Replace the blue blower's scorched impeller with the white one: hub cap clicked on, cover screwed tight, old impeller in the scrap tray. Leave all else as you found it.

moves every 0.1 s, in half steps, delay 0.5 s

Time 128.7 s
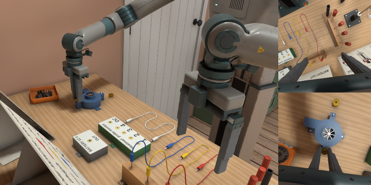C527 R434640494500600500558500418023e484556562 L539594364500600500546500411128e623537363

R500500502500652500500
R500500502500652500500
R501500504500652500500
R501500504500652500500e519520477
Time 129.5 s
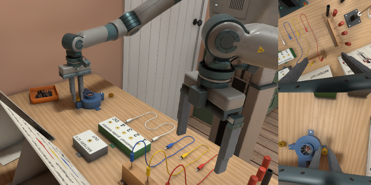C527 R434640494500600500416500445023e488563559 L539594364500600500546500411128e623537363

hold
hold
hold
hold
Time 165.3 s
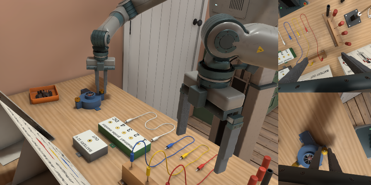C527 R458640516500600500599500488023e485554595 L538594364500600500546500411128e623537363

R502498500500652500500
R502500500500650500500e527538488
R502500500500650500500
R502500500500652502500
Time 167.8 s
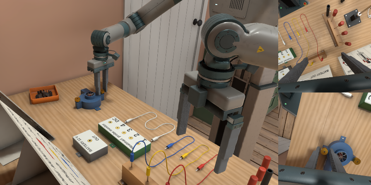C527 R458640516500600500449500414036e495568593 L539594364500600500546500411128e623537363

R500498502500350500500
R500496502500350500500
R502496502500350500500
R502496502500348500500
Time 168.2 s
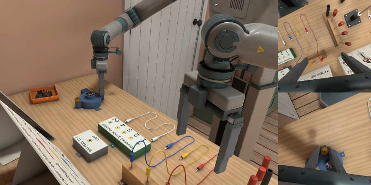C527 R458640516500600500542500409036e489560595 L539594364500600500546500411128e623537363

R502498502500348500500e477464493
R500498502500348500500
R500498502500348500500
R502498502500348500500
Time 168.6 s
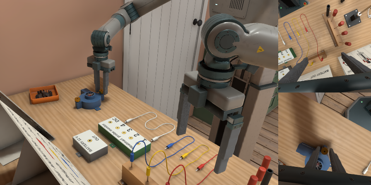C527 R458640516500600500596500472036e486554595 L539594364500600500546500411128e623537363

R502498502500348500500
R502498502500348498500
R502498502500348500500
R500498502500348500500
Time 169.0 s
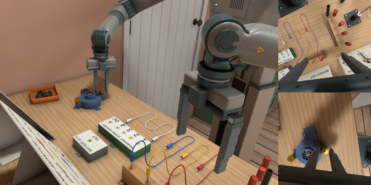C527 R458640516500600500589500545036e483550595 L539594364500600500546500411128e623537363

R500498502500348500500e482468486
R500498502500348500500
R500498502500356500500
R502498502500396498500
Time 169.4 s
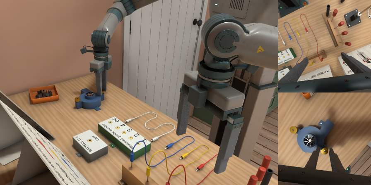C527 R458640516500600500513500599036e480544594 L539594364500600500546500411128e623537363

R502496502500442500464
hold
hold
hold
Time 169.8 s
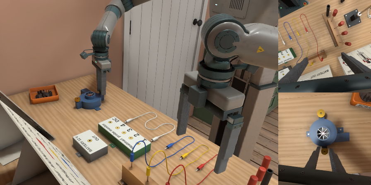C527 R458640516500600500434499575036e477539593 L539594364500600500546500411128e623537363

hold
hold
hold
R502498502500548500500
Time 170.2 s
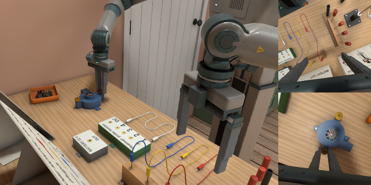C527 R458640516500600500417500556023e477538592 L538594364500600500546500411128e623537363

R502498502500596500500
R502498502500634500500
R502498502500646500500
R502498502500650500500
R502498502500652500500e512526500
R502498502500652500500
R502498502500652500500
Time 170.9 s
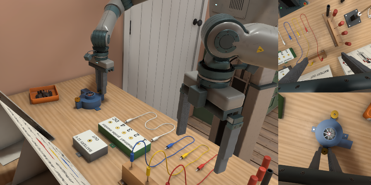C527 R458640516500600500438500579023e478540593 L538594364500600500546500411128e623537363

R502498502500652500500
R502498502500652500500
R502498500500652500500e516530500
R502498500500652500500
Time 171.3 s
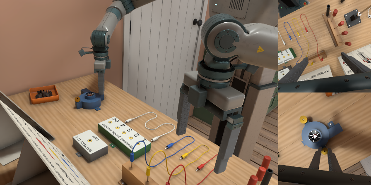C527 R458640516500600500518500598023e480545594 L538594364500600500546500411128e623537363

R502498500500652500500
R502498500500652500500
R502498502500652500500
R502498502500652500500e519532493
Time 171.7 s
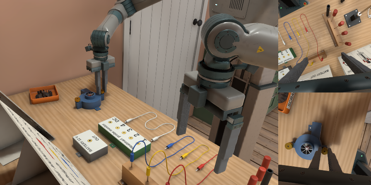C527 R458640516500600500586500551023e483550595 L538594364500600500546500411128e623537363

R502498502500652500500
R502498500500652500500
R502498500500652500500
R502498500500652500500
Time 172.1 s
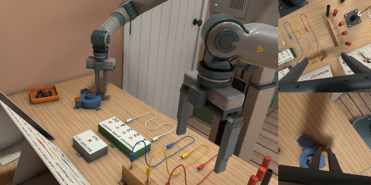C527 R458640516500600500598500478023e485554595 L538594364500600500546500411128e623537363

R500500500500652500500e525538487
R500500502500652500500
R500500502500652500500
R500500502500652500500
